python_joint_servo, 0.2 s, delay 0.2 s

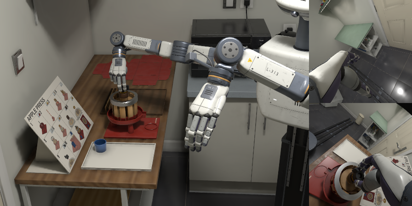R joints -60 68 86 35 100 -106 -103, 108 -793 228, -1 0 -100, 84 54 0, 23, tips 15 26 124, 24 63 125, 6 64 126, -10 41 57, -22 41 52. L joints 102 1 -69 68 59 -98 60, 622 -71 477, 0 0 -100, -100 0 0, 96, tips 15 12 123, 21 -106 124, 4 -106 125, -13 -107 122, -28 -104 102. Torso joints 780. Base. Camera 1439 403 1059, -71 -54 -46, -59 81 -4
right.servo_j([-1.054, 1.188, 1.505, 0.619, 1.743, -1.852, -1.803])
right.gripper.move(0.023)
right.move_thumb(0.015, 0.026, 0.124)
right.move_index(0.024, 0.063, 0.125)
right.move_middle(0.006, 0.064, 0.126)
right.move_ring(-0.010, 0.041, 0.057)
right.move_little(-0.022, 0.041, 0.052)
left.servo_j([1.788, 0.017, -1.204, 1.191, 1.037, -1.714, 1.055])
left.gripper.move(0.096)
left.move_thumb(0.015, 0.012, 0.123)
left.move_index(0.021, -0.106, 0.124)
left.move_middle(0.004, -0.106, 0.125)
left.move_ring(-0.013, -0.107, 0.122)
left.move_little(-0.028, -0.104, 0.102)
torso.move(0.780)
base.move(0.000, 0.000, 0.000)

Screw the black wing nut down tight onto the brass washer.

right.servo_j([-0.825, 0.844, 1.624, 1.232, 1.368, -1.539, -0.859])
right.gripper.move(0.007)
right.move_thumb(0.019, 0.061, 0.110)
right.move_index(0.021, 0.046, 0.119)
right.move_middle(0.005, 0.045, 0.117)
right.move_ring(-0.011, 0.043, 0.056)
right.move_little(-0.022, 0.042, 0.050)
left.servo_j([1.789, 0.014, -1.205, 1.189, 1.036, -1.714, 1.055])
